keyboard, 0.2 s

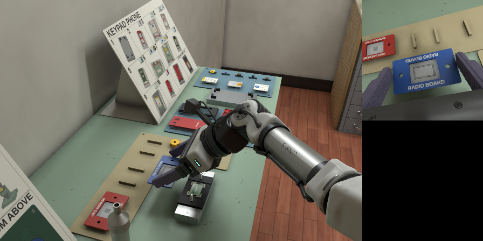R -26 496 610, -72 66 22, 31 1 95, 97. Base. Camera 563, 0 53 85, 100 -1 0

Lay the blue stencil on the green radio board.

> d36 r1 s15 x13
